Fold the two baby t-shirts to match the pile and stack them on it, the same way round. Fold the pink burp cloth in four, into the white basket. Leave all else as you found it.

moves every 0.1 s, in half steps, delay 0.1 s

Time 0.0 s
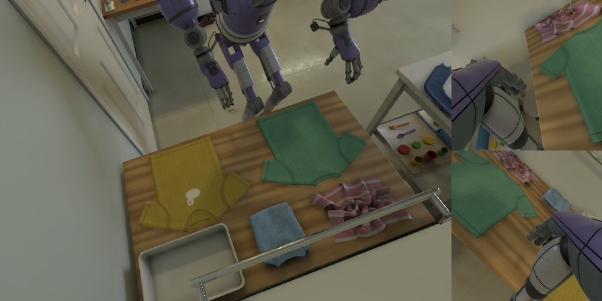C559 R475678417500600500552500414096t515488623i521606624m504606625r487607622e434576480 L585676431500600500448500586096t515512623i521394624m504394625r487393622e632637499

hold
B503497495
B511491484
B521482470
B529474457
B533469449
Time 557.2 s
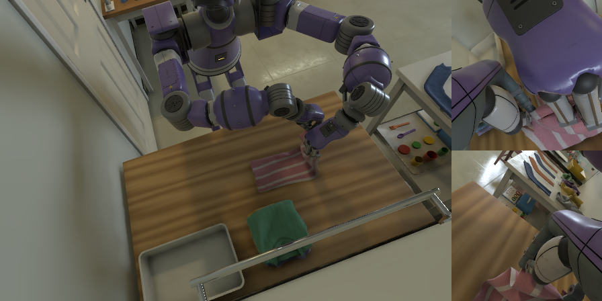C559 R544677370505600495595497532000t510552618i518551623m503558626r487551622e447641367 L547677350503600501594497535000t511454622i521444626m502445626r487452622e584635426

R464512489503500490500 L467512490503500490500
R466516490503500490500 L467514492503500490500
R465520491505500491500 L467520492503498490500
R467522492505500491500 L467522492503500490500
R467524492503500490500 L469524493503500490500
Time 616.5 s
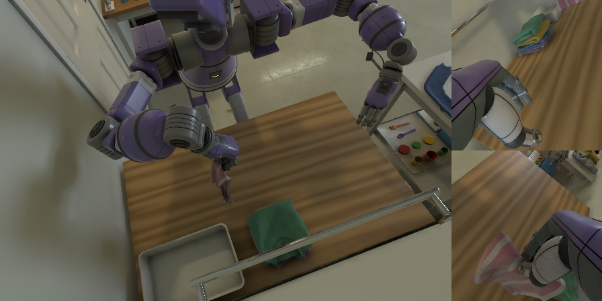C559 R476653331475597492592526531000t517545622i520560626m504557625r487552622e404633343 L598686385491598485551517584040t515481625i521426625m504426626r488425622e589634478

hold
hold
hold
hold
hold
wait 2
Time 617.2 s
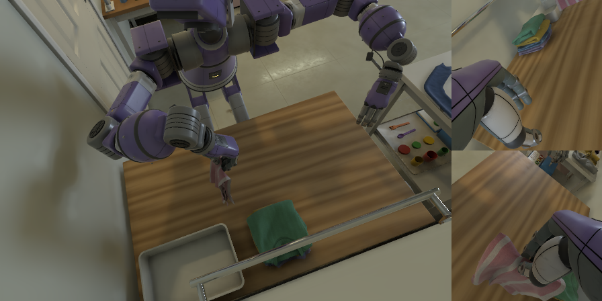C559 R476653331475597492592526531000t517545622i520560626m504557625r487552622e404633343 L598686385491598485551517584040t515481625i521426625m504426626r488425622e589634478

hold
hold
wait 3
R495498496
R486494492499500502500
R477492487497500503500
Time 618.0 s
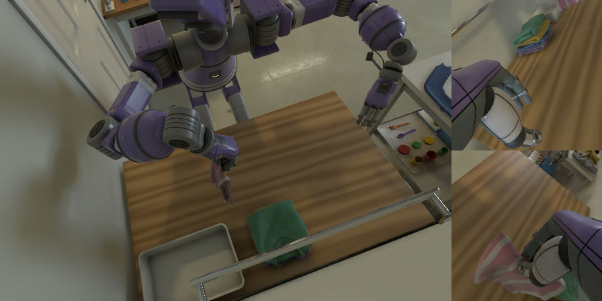C559 R475652330475597492591526531000t517545622i520560626m504557625r487552622e404633343 L598686385491598485551517584040t515481625i521426625m504426626r488425622e589634478

R472490483
R465486479497500503500
R462486474497500503500
R461488471496500505500
R463490472496500505500
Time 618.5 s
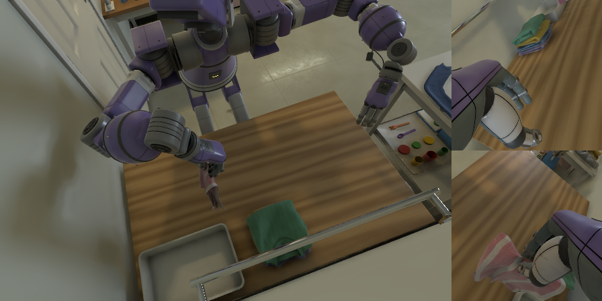C559 R466649325473596489591529530000t517545622i520559626m504556625r487552622e400631344 L598686385491598485551518584040t515481625i521426625m504426626r488425622e589634478

R465490471494500505500e488486505
R468492469e483480507
R468494467495498503500e486476506
R469496465494498505500e488482507
R469496464494500505500
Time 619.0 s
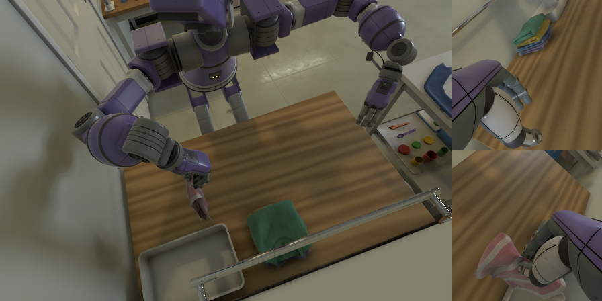C559 R457647316470594485589534530000t517545622i520559625m504556625r487552622e396627346 L598686385491598485551517584040t515481625i521426625m504426626r488425622e589635478

R472496462495500503500
R473498458495500503500
R475496457493500502500
R476496455493500504500
R477498458494498505500
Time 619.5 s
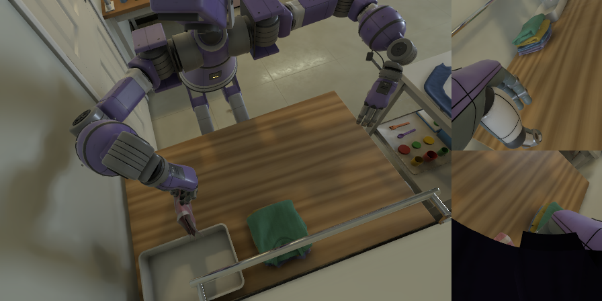C559 R450646305467593481589537528000t517545622i520559625m504556625r487552622e396626346 L598686385491598485551517584040t515481625i521426625m504426626r488425622e589635478

R478500456495498503500
R478500456493500502500
R480500456493498502500
R480500454493498502500
R481500452493498504500
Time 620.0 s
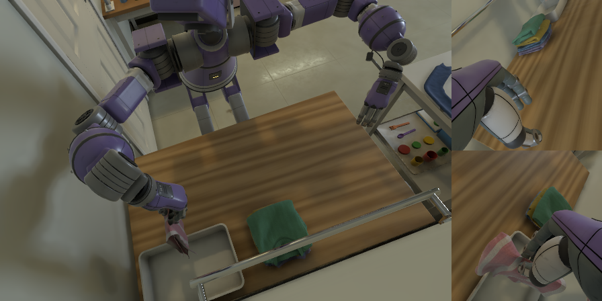C559 R444646293466591476587540527000t517545622i520559625m504556625r487552622e399624345 L598686385491598485551517584040t515481625i521426625m504426626r488425622e589635478

R483500451493498504500
R484502449493498502500
R486504450493498502500
R483504451493498502500
R484504456493498502500
